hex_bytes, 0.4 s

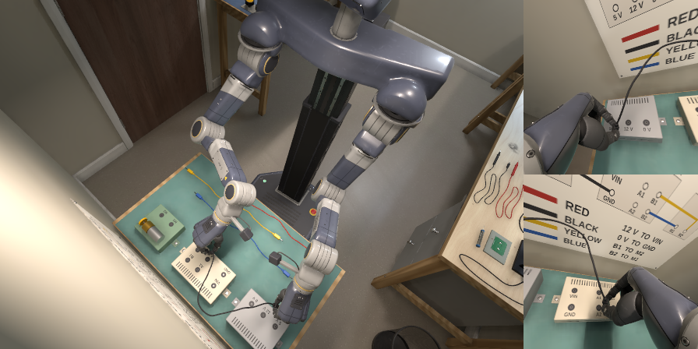R -86 873 217, 6 98 -20, -90 -4 -44, 2, tips 16 34 124, 16 56 126, 6 45 63, -10 42 56, -22 42 50. L 117 873 60, -20 98 5, 24 0 97, 2, tips 15 -34 124, 17 -56 126, 7 -45 63, -10 -43 56, -22 -42 51. Base. Camera 1819, 7 87 49, 100 -8 0

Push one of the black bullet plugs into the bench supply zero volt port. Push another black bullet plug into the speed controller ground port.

9A87F08A18AAAD5645FFA8008008008008008008008008008008008008008008009A978C89175DACCA1AFFF800800800800800800800800800800800800800800800800800800
